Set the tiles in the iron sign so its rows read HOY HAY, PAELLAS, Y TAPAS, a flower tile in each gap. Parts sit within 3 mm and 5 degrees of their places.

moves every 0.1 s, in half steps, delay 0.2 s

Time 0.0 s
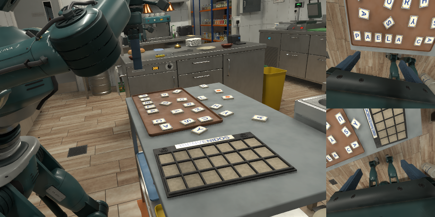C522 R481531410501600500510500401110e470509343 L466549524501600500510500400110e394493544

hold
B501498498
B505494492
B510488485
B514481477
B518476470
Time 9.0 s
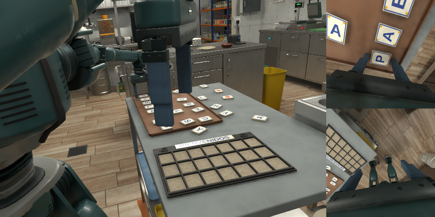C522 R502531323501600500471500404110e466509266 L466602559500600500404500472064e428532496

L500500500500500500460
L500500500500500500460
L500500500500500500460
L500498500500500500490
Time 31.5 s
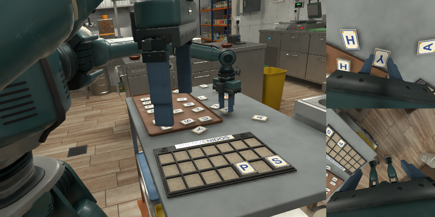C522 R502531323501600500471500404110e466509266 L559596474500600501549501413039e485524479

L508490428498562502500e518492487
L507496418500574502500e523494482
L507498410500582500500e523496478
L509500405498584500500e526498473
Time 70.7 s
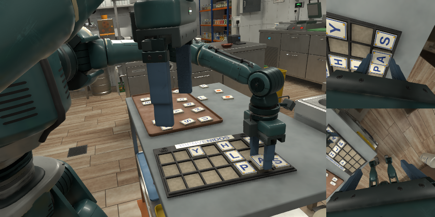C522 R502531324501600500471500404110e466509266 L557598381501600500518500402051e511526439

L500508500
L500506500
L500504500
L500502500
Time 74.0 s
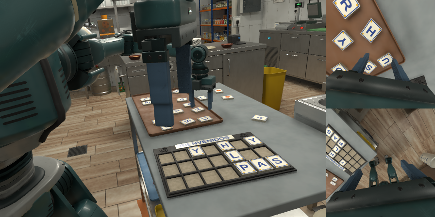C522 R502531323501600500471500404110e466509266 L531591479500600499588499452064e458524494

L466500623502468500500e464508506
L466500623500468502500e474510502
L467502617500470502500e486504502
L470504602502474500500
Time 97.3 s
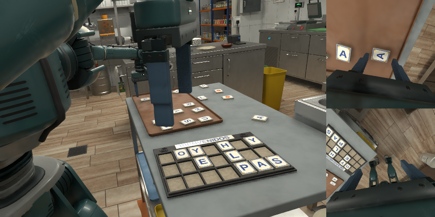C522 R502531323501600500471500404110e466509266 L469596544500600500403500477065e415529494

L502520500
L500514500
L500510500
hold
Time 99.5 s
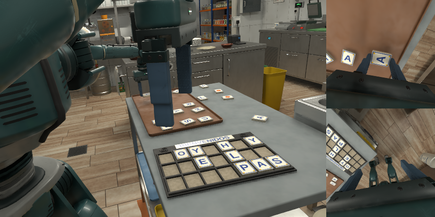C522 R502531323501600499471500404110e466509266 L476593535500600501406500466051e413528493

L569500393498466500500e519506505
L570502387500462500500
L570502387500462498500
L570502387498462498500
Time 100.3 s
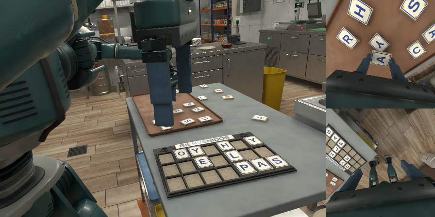C522 R502531323501600499471500404110e466509266 L504592490500600501434501424051e429527496

L571500389498462498500
L571500391500462498500
L569504389500464500500
L570502387500462500500
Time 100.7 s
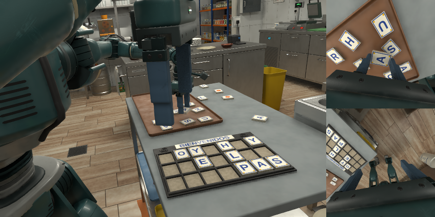C522 R502531324501600499471500404110e466509266 L520592463500600501460501408051e450525495

L571502389500462498500
L571500391500462498500
L571500389500462498500
L567502393500464498500
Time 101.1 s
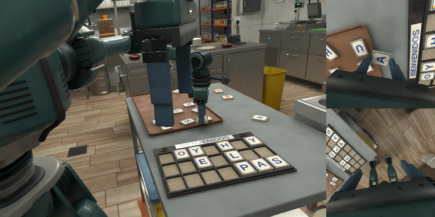C522 R502531324501600499471500404110e466509266 L535593439500600501486501401051e475522486

L561502403500468498500
L553506416500472498500
L545510432500478498500
L534512446500482500500
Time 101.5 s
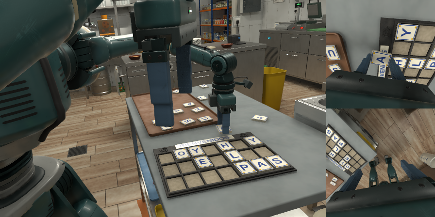C522 R502531323501600499471500404110e466509266 L547594419501600501509501400051e493521472

L526508461500486500500
L516506475500492498500
L508506487500496498500
L505504495
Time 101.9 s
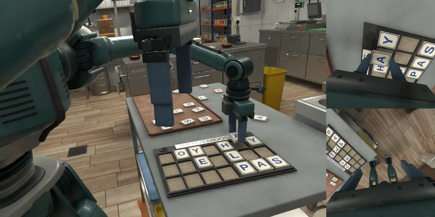C522 R502531323501600499471500404110e466509266 L552595412501600501517501401051e500522463

hold
hold
hold
hold
hold
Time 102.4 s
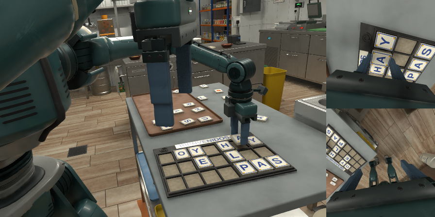C522 R502531323501600500471500404110e466509266 L552596411501600501518501402051e500522462

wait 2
L498506498498500500500
L497510496
L498512498498500502500e504500497
L498512498e504498497
L500510500
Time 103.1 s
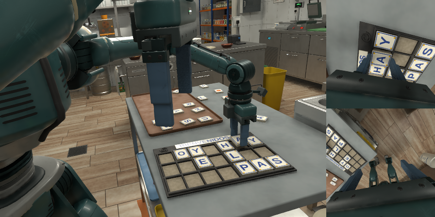C522 R502531323501600500471500404110e466509266 L552598411500600500518500402051e500523462

L500508500
L500506500
L500504500
hold
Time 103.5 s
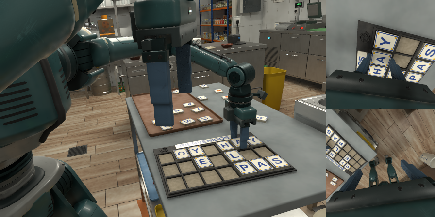C522 R502531323501600500471500404110e466509266 L552599411500600500518500402051e501523462

hold
hold
L500500500500500500514
L500500500500500500508
hold
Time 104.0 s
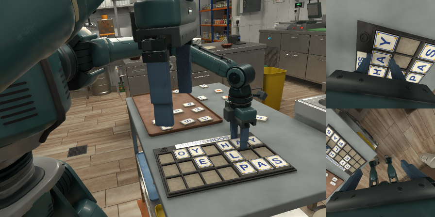C522 R502531323501600500471500404110e466509266 L552600411500600500518500402053e501523462

hold
L500494500
L500484500
L497474505
L492470513500496500500
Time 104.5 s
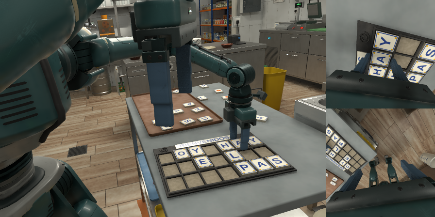C522 R502531323501600500471500404110e466509266 L552599411500600500518500402059e500523462

L483472529500492500500
L469478548500490500500
L458484566500486500500
L447490584500482500500
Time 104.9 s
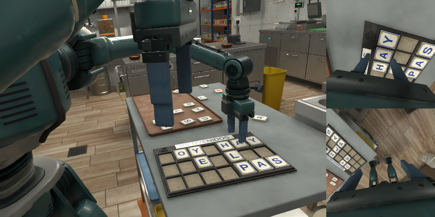C522 R502531323501600500471500404110e466509266 L549593415500600500521500402059e496521468

L439494597500478500500
L433498607500476502500
L429500609500476502500
L427500611500476502500
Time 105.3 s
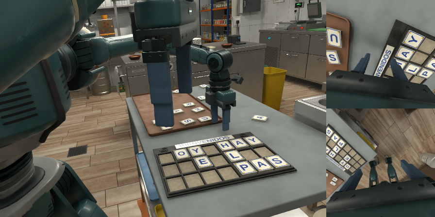C522 R502531323501600500471500404110e466510266 L538591434501600500535500406059e479522484

L428500613500474502500
L429500611500474500500
L429500611502474500500e385520525
L429498611502476502500e391526514
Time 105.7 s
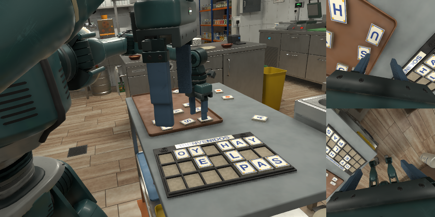C522 R502531324501600500471500404110e466510266 L523591458500600500551500414059e455524495

L428498613500476502500e396518507
L430500613500474500500e407508499
L428500613502474502500e416512494
L429498611500474500500e421510489
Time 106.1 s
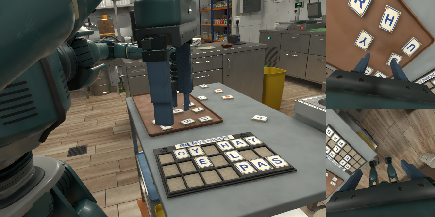C522 R502531324501600500471500404110e466510266 L508591482500600500566500425059e432528497

L430500613500476500500e435504488
L430500613502476502500e447502488
L430500613502474502500e458506489
L430498613502474500500
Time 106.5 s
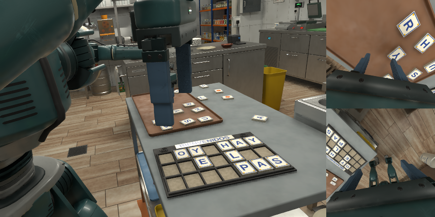C522 R502531323501600500471500404110e466510266 L491591508500600499580500440059e418530494

L428498613502474500500
L430498613502476500500
L433498609502476502500
L438500600502478502500
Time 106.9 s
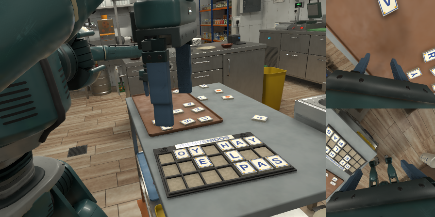C522 R502531323501600500471500404110e466509266 L478591529500600500589500454059e413530493

L447500586502480500500
L457498570502484500500
L469498556502488502500
L478500540502492502500
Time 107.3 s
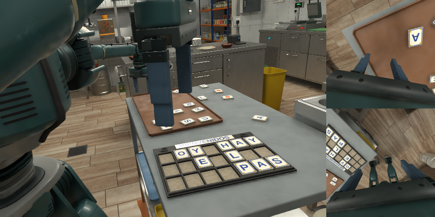C522 R502531324501600500471500404110e466509266 L464591551500600499595500470059e416529494

L486500527500494500500
L492500515
L497500509
hold
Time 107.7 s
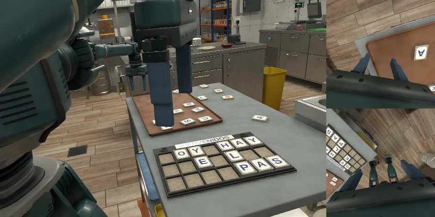C522 R502531323501600500471500404110e466509266 L461591557500600499597500474059e420529495

hold
hold
B498502497
B494507489
L500500500 B489514478
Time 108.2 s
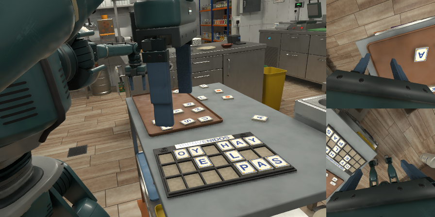C522 R502531323501600500471500404110e466509266 L461591558500600499597500474059e420529495

B484522466
B479529456
B476533449
B474535446
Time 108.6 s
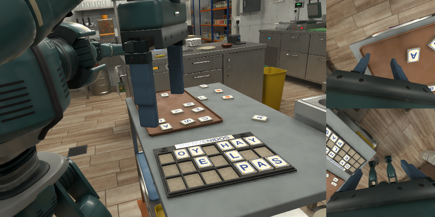C522 R495531324501600500464500407110e453509271 L472591561500600500594500467059e428529503

B474535445
B475534447
B478531452
B481525461
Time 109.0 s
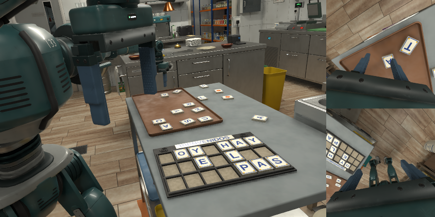C522 R482531329501600499450500413110e431509283 L496591566500600499588500453059e444529516

B486519470
B491511482
hold
hold
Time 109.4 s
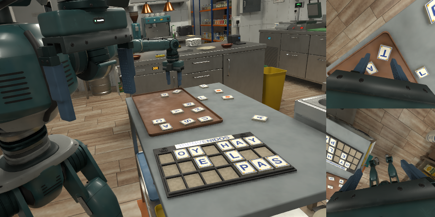C522 R473531333501600499441500419110e420509291 L513591567500600499582500443059e454529522

hold
hold
hold
hold
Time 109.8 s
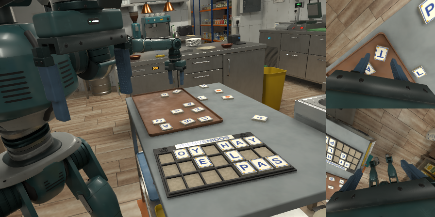C522 R473531332501600499441500420110e420509291 L513591567500600500582500443059e454529522

hold
L500516498500500500493
L499532496
L499538496
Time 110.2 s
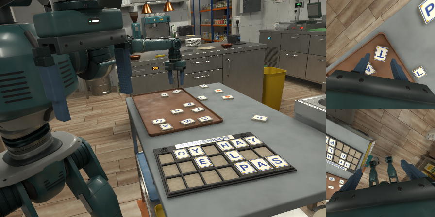C522 R473531333501600499441500420110e420509291 L513593566500600500582500443053e454530522

L499536496
L498528498
L500520498
L500514500
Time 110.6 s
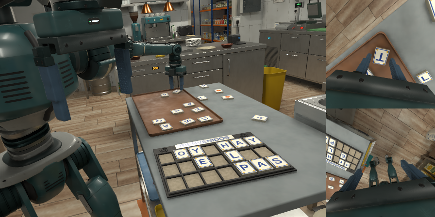C522 R473531333501600499441500420110e420509291 L513600566500600499582500443052e454533521

L500510500
hold
hold
L500500500
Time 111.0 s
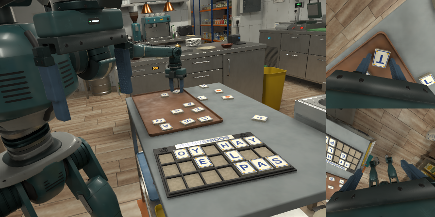C522 R473531333501600499441500420110e420509291 L513602566500600500582500443052e454534521

hold
L500500500502500500460
L500500500502500500460
L500500500500500500460
L500500500500500500460
L500498500
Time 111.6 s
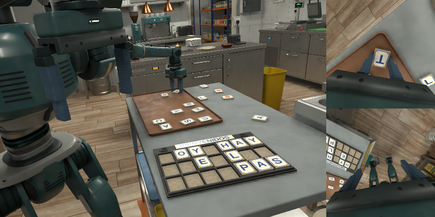C522 R473531333501600499441500420110e420509291 L513602566500600500582500443039e454534521

L500488500
L500476498
L500470490498504500500
L502468477498508500500
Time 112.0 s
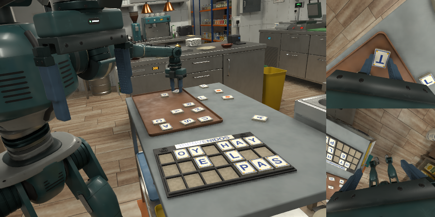C522 R473531333501600499441500420110e420509291 L513599566500600500582500443039e453532521

L503472457500516500500
L502478437500522500500
L504486414498530500500
L507494395498536500500
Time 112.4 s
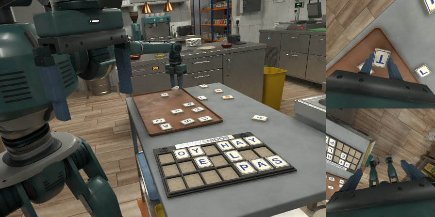C522 R473531333500600499441500420110e420509291 L513594559500600501577500436039e447530522

L507500381498542500500
L506500375498544500500
L505500371498546500500e490500500
L507502371498544500500e502504500
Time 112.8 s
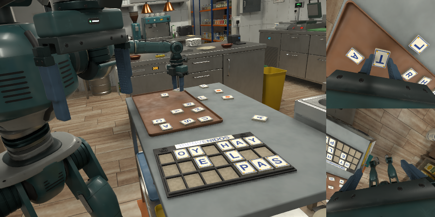C522 R473531333500600499441500420110e420509291 L514593537500600501557500418039e440528522

L507502369496544501500e512504500
L507502369498546500500e524502500
L507502369498546500500
L509500371498546500500
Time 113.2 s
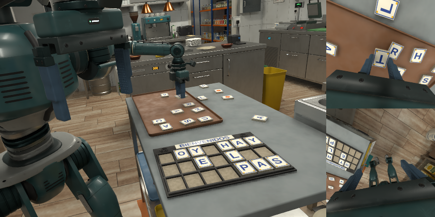C522 R473531333501600499441500420110e420509291 L515593510500600500528500404039e442529522

L507500373498546502500
L507502371498546502500e574500494
L507502371498546500500e585504486
L507500371498546500500
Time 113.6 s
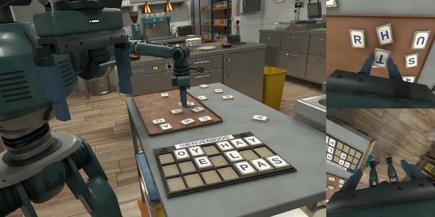C522 R473531333501600499441500420110e420509291 L516593483500600501494501400039e455527522

L507500371498546500500
L507500373498544500500
L505500373498544500500
L505500373498544500500
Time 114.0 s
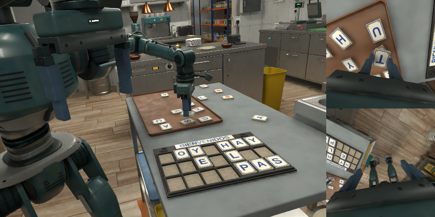C522 R473531333501600499441500420110e420509291 L518593456500600500462500408039e477526515

L507500371498546500500
L507500373500546500500
Re500498500 L507500371498546500500e596482393
L507500371498544500500
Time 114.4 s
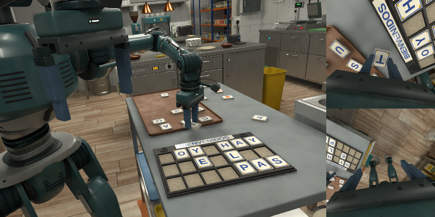C522 R473531333501600499441500420110e420509291 L519593426500600501431500428039e501523497

L507498373498544498500
L506500375498544500500
L507502383498542500500
L507504395500538500500
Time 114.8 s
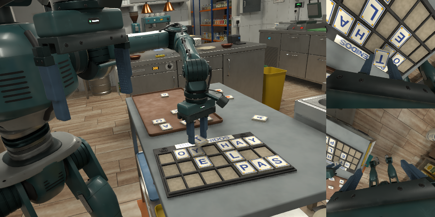C522 R473531333501600499441500420110e420509291 L520593399500600500411500454039e516521472

L506506412500532498500e519498410
L504508428498526498500e511500429
L504510449498518498500e506504448
L502510465498512500500e502506465
